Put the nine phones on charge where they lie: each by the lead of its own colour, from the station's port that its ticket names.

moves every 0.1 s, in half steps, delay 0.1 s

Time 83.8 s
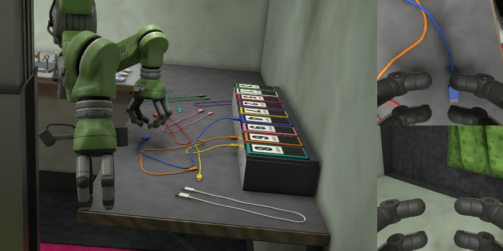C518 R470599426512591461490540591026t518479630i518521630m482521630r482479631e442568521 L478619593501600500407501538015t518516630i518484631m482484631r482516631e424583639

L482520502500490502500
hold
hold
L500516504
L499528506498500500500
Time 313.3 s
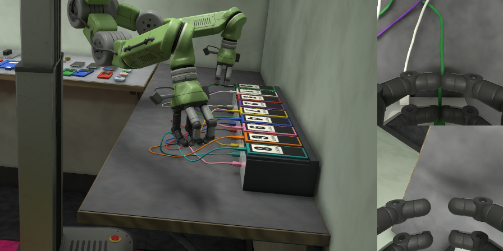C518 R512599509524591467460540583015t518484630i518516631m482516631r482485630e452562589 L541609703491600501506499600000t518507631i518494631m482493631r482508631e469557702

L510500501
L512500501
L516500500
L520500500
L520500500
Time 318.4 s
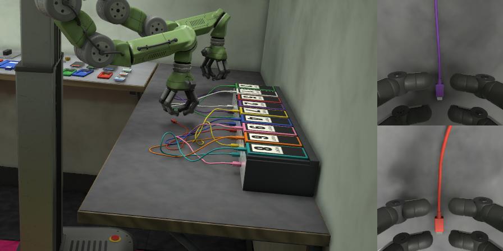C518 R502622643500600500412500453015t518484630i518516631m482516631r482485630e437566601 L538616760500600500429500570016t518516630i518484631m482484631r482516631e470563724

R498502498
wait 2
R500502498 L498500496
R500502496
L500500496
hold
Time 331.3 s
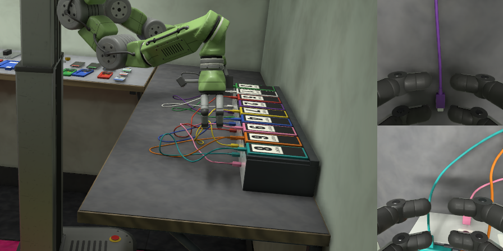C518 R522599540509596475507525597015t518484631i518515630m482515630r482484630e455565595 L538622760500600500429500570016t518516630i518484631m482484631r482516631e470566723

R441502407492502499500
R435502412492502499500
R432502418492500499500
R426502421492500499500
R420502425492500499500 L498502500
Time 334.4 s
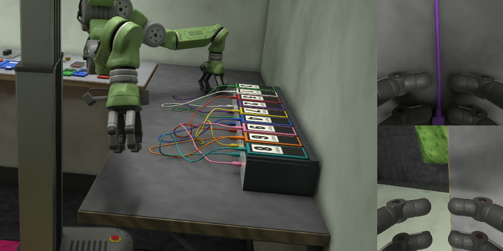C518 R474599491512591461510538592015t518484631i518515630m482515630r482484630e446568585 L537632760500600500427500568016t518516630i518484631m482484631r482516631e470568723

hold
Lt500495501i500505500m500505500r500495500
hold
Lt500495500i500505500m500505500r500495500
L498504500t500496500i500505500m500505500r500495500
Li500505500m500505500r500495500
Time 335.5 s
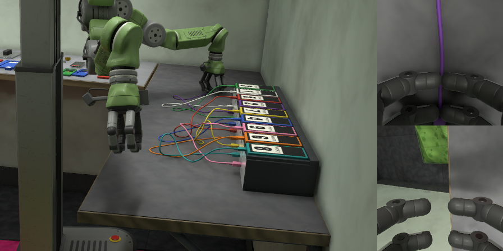C518 R474600491512591461510538592015t518484631i518515630m482515630r482484630e446568585 L537632760500600500427500568000t518508632i518494632m482492631r482509631e470568723

Lt500496497i500506496m500507497r500493497
Li500507495
Lt500496497
hold
hold
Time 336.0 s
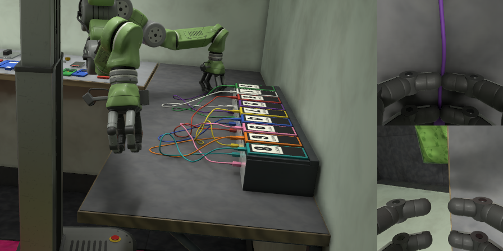C518 R474600491512591461510538592015t518484631i518515630m482515630r482484630e446568585 L537632760500600500427500568000t518508631i518494631m482492631r482508631e470568723

hold
L498498500
L498492500
L498486502
R498502500 L498480500
L498478500
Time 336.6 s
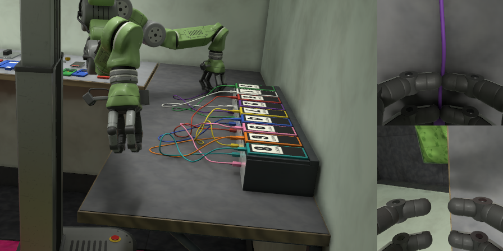C518 R474599491512591461510538592015t518484631i518515630m482515630r482484630e446568585 L537630760500600499427500568000t518508631i518494631m482492631r482508631e469568723

L498478500
L498484500
hold
hold
hold
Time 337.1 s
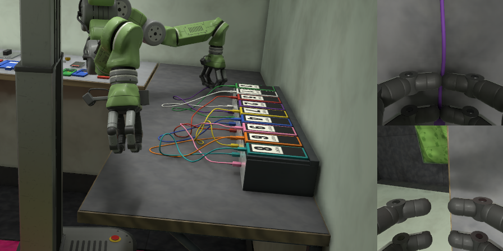C518 R474600491512591461510538592015t518484631i518515630m482515630r482484630e446568585 L537625759500600500427500568000t518508631i518494631m482492631r482508631e469567723

L496474496500506500500
L493446493500510500500
L489422487500514500500
L484410477500518502500
L478414462500520502500
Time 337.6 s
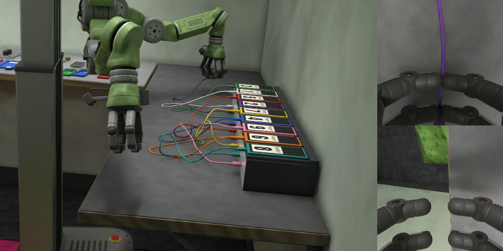C518 R474599491512591461510538592015t518484631i518515630m482515630r482484630e446568585 L535612757500600500433500574000t518508631i518494631m482492631r482508631e468564722

L471434447498520502500
L466460425498520502500
L469484409500520502500
Re500500498 L476498398500522502500e461490456
L485502391498522502500
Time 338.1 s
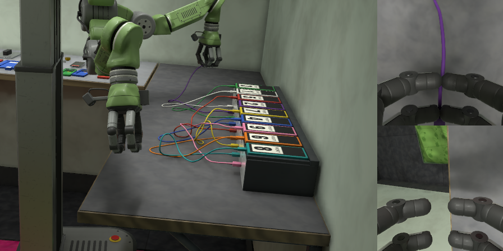C518 R474600491512591461510538592015t518484631i518515630m482515630r482484630e446568586 L528599738499600501448499585000t518508631i518494631m482492631r482508631e460560714

L493504390498520502500
L497504392498520502500
L499502392498520500500
L499502392498520500500
L499502392498520500500
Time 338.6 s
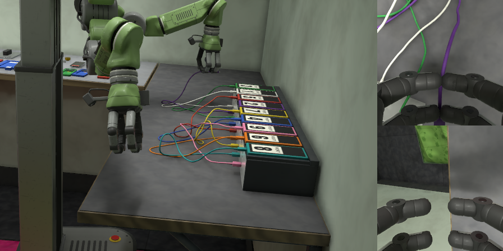C518 R474600491512591461510538592015t518484631i518515630m482515630r482484630e447568585 L527599708499600501466498594000t518508631i518494631m482492631r482508631e454560704

L499502392498520500500
L500502394498520500500
L499502392498520500500
L499502392498520500500
L501504391498520500500
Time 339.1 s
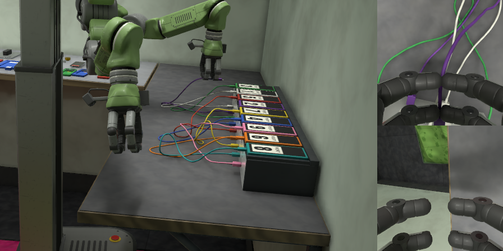C518 R474600491512591461510538592015t518484631i518515630m482515630r482484630e447568585 L527599678498600502484498599000t518508631i518494631m482492631r482508631e456560696

L502506393498520500500
L500512396498520500500
L502522401498518500500
L508530413498514498500
L516534434498510498500
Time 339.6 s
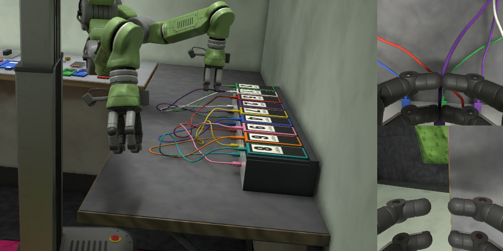C518 R474600491512591461510538592015t518484631i518515630m482515630r482484630e446568586 L528603649498600502502498600000t518508631i518494631m482492631r482508631e463561685

L522532456498506498500
L522524478
L519514492
L510506501
hold
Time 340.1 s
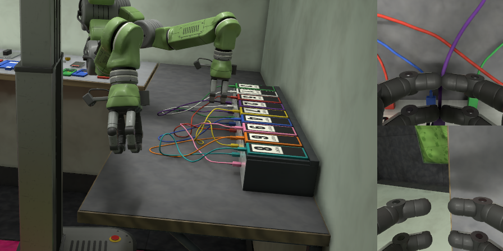C518 R474600491512591461510538592015t518484631i518515630m482515630r482484630e446568586 L533609640498600502506498600000t518508631i518494631m482492631r482508631e469562678

hold
hold
hold
L500502502
hold
L498502504
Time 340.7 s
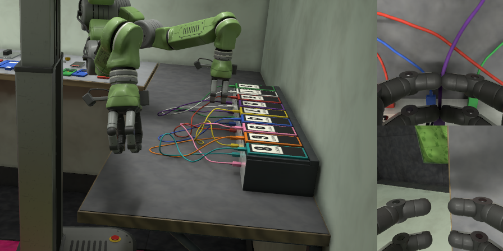C518 R474600491512591461510538592015t518484631i518515630m482515630r482484630e446568586 L534609640499600501506499600000t518508631i518494631m482492631r482508631e470562678

hold
L498502502
hold
hold
L504502500
L510504501500500498500
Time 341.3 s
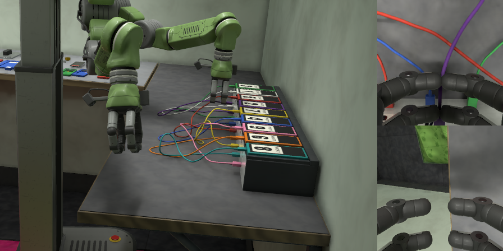C518 R474600491512591461510538592015t518484631i518515630m482515630r482484630e446568586 L534609640499600501506499600000t518508631i518494631m482492631r482508631e469562678

L512504501
L510504501500500498500
L510502501
L508502501
L506500501
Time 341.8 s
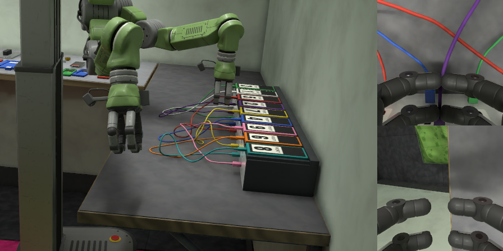C518 R474600491512591461510538592015t518484631i518515630m482515630r482484630e446568586 L537610640500600502506498600000t518508631i518494631m482492631r482508631e472562678

L508502501i500507496m500507496r500493496
L512502501t500495497
L516500502i500508495m500508495r500492495
L520498502t500494496i500509495m500509495r500491495
L522498500i500510494m500510494
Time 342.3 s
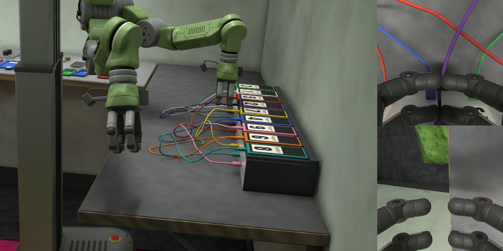C518 R474600491512591461510538592015t518484631i518515630m482515630r482484630e446568586 L539610640499600502506498600000t518508631i518494631m482492631r482508631e474561677

L518496500t500493496r500490494
L510498503t500493495i500511493m500511493r500489493
L500500504t500492495i500512493m500512493r500488493
L492500503i500513492m500513492r500487492
Lt500491494i500513491
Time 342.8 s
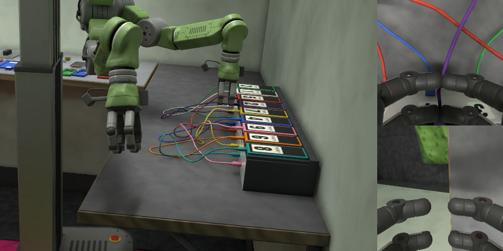C518 R474600491512591461510538592015t518484631i518515630m482515630r482484630e446568585 L540610640500600502506498600000t518508631i518494631m482493631r482508631e474561677

Li500514491m500514491r500486491
L494500503t500490493i500515490m500515490r500485490
Lm500516489r500484489
Lt500489493i500516489
Lt500489492i500517488m500517488r500483488
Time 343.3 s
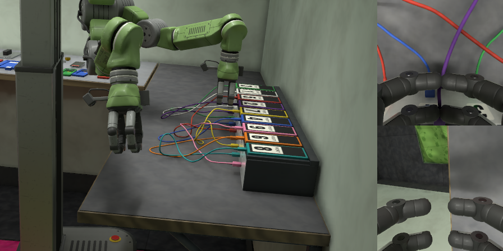C518 R474600491512591461510538592015t518484631i518515630m482515630r482484630e447568586 L539610640500600502506498600000t518507631i518494631m482493631r482508631e473561677

Lt500488492m500518488r500482488
Lt500488491i500518487m500519487r500481487
Lt501487491i500519486m500519486r500481486
Lt501489492i500517488m500517488r500483488
Lt500497495i500506493m500507493r500493493
Lt500508499i500492498m500494498r500506498
Lt500512500i500486500m500488500r500512500
Lt500513502i500484502m500486501r500514501
Lt500507501i500490502m500490501r500509501
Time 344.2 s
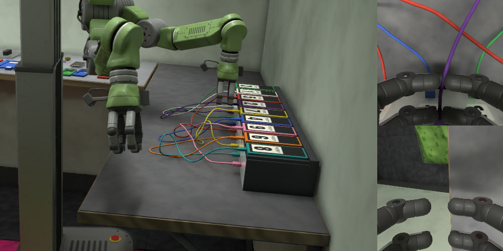C518 R474600491512591461510538592015t518484631i518515630m482515630r482484630e446568586 L539610640500600502506499600008t518513630i518489629m482489629r482511629e473561677

Lm500496500
hold
hold
hold
L496498500
L496494500
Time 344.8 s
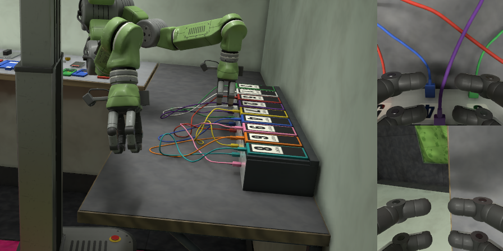C518 R474600491512591461510538592015t518484631i518515630m482515630r482484630e446568586 L539610640500600502506498600025t518520631i518480631m482479630r482520630e473561677

L494484503
L488470505
L484462518
L482464540498500500500
L488474561
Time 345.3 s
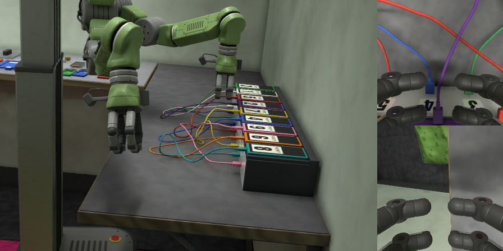C518 R474600491512591461510538592015t518484631i518515630m482515630r482484630e446568586 L537604641500600501506499600025t518520631i518480631m482479630r482520630e472560678

L497492577
L505506576
L506510558
L504508536500500500500
hold
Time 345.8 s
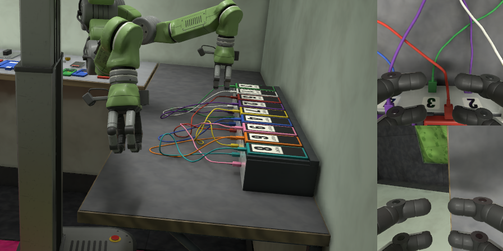C518 R474600491512591461510538592015t518484631i518515630m482515630r482484630e446568586 L537601659500600500506500600025t518520631i518480631m482479630r482520630e468561686

L498502504
hold
hold
L504512502
L508522501
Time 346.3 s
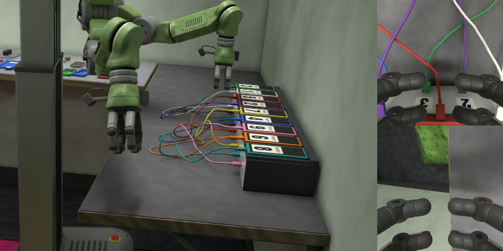C518 R474600491512591461510538592015t518484631i518515630m482515630r482484630e446568585 L537601661500600500506500600025t518520631i518480631m482479630r482520630e468561687

L510526501
L510528501
L506526501
L502522502
L500518502
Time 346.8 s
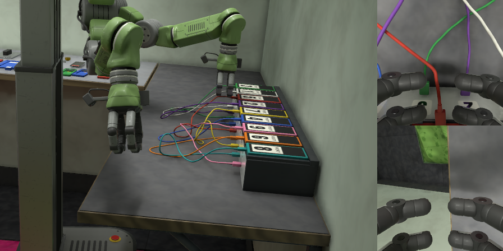C518 R475600491512591461510538592015t518484631i518515630m482515630r482484630e446568586 L540608661500600500506500600025t518520631i518480631m482479630r482520630e470563687

L500514502
hold
hold
L498502500
hold
Lt500495500i500503500m500502500r500498500
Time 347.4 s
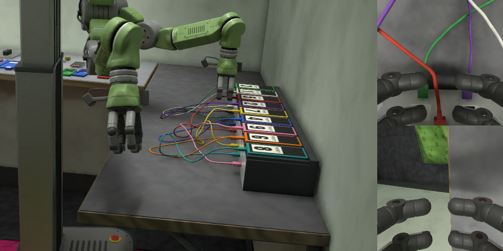C518 R474600491512591461510538592015t518484631i518515630m482515630r482484630e446568586 L540611661500600500506500600025t518520631i518480631m482479630r482520630e470565687

Lt500493500i500505500m500505500r500495500
Li500505500
Li500505500m500505500r500495500
Lt500498500i500505500m500505500r500495500
Lt500498500i500505500m500505500r500495500
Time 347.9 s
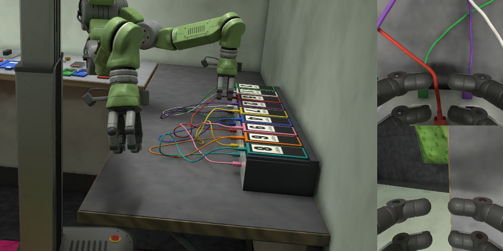C518 R474600491512591461510538592015t518484631i518515630m482515630r482484630e446568586 L540611661500600500506500600013t518514631i518485631m482485630r482515630e470565687

Lt500497500i500505500m500505500r500495500
Lt500497500i500505500m500505500r500495500
Lt500496500i500505500m500505500r500500501
Lt500496500i500506500m500500501r500501500
Lt500496500i500506500m500499500
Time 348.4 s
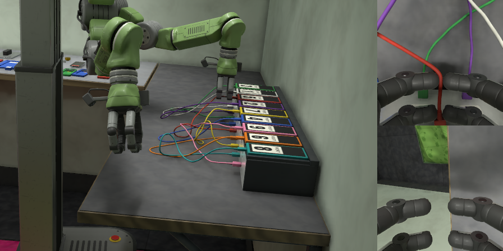C518 R474600491512591461510538592015t518484631i518515630m482515630r482484630e446568586 L540611661500600500506500600002t518509631i518491631m482491631r482511631e470565687

Lt500495499i500506499
Lt500497499i500502498
Lt500493494i500512492m500511494r500489494
Lt500489492i500518487m500518490r500483490
Lm500516490
Li500515490
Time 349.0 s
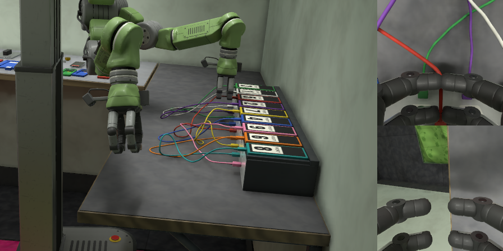C518 R474600491512591461510538592015t518484631i518515630m482515630r482484630e446568586 L540611661500600500506500600000t518506630i518496630m482493629r482509629e470565687

Lm500514492
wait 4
L502500504
L505498506
L510500503
L514500503t500490494i500517489m500515490r500485491
L518500502t500488492i500519486m500518488r500482489
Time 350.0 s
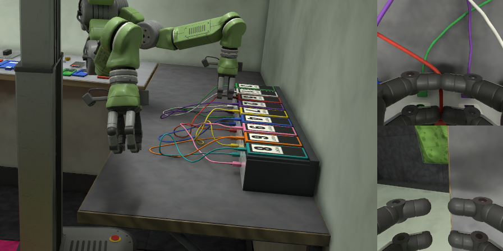C518 R474600491512591461510538592015t518484631i518515630m482515630r482484630e446568586 L541611661500600500506500600000t518506630i518496630m482493630r482509629e470564687

L522498502t500486490i500522483m500521485r500479486
R504502502 L522498504t500484488i500525480m500523482r500476483
Lt500483486i500527476m500525479r500474480
Lt500481484i500529473m500528476r500472477
Li500529474
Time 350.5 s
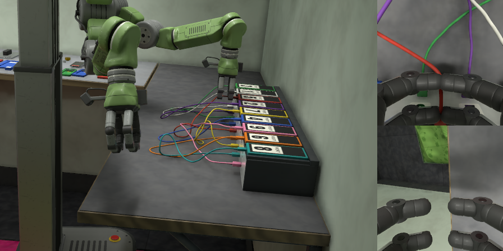C518 R473599491512591461510538592015t518484631i518515630m482515630r482484630e446568585 L541611661500600500506500600000t518505629i518496630m482494629r482508629e471564687

L520498502500500500500m500527477r500473478
L514498503t501482485
L508498503m500527477
L500498504
L494498505
hold
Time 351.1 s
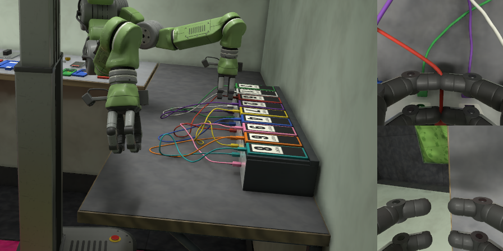C518 R474600491512591461510538592015t518484631i518515630m482515630r482484630e447568585 L541611661500600500506500600000t519505629i518496630m482494629r482508629e470564687

L496500502
Lt500484488i500525479m500524482r500476483
Lt500487491i500522484m500520486r500480487
Lt500491494i500517489m500515491r500485492
Lt500492495i500515490m500514492r500487492
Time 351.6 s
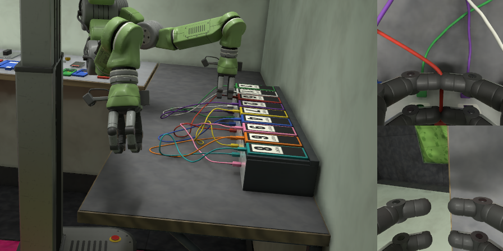C518 R474600491512591461510538592015t518484631i518515630m482515630r482484630e447568585 L541610661500600500506500600000t519505629i518496630m482494630r482508629e470564687

Lm500514491
Lt500491494r500486491
Lt500493495i500513491m500512492r500488492
Lt500502498i500501496m500502496r500497496
Lt500511501i500488500m500490500r500508500
Lt500514502i500483501m500486501r500512501
Lt499514502i500483500m500485501r500513501
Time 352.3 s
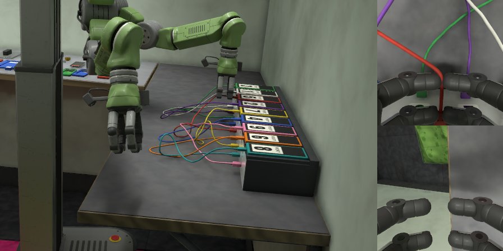C518 R474600491512591461510538592015t518484631i518515630m482515630r482484630e446568586 L541610661500600500506500600006t519512630i518490630m482489629r482512629e470564687

Lt500507500i500490500m500491501r500508501
Lt500502500i500497500m500497500r500503500
hold
Lt500499500r500499500
hold
L496498500
L494494501
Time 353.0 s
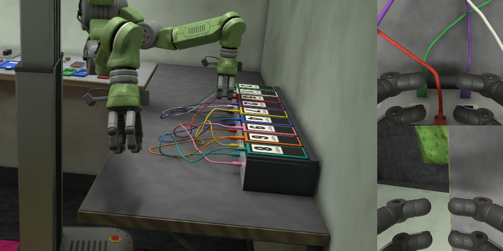C518 R474600491512591461510538592015t518484631i518515630m482515630r482484630e446568585 L541610661500600500506500600027t519521631i518479631m482479631r482521630e470564687

L490482503
L482466504
L466450503
L444442503
L434446504
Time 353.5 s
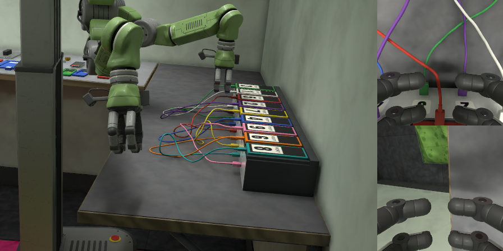C518 R475600491512591461510538592015t518484631i518515630m482515630r482484630e446568585 L536603661500600500506500600026t519521631i518479631m482479631r482521630e467562688

L438458506
L456474504
L480490502
hold
hold
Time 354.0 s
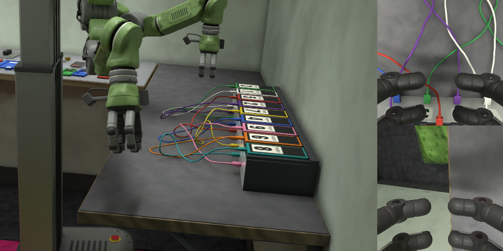C518 R474600491512591461510538592015t518484631i518515630m482515630r482484630e447568585 L524592662500600500506500600026t519521631i518479631m482479631r482521630e457558690

hold
hold
hold
hold
hold
